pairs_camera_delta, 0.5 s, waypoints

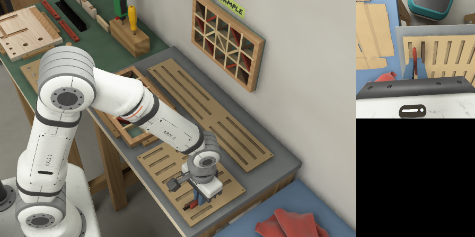R 60 220 1137, 0 66 75, -62 -58 52, 7. Camera 1049, 0 -66 -75

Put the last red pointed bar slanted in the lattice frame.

position x=-87 y=-137 z=+110 rotation rx=+0.3 ry=-14.8 rz=-16.5 grip=-7
